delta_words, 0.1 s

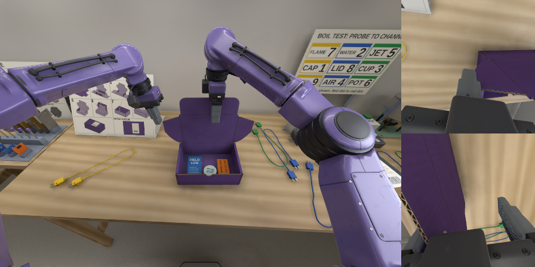R 51 307 453, 0 100 0, 0 0 100, 93. L -161 339 439, 21 98 0, 97 -21 -13, 0. Base. Head 0 43. Camera 523, 0 68 73, 100 0 0

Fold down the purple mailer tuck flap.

R down 8 near 26 tipaway 1 L right 0 B500500500
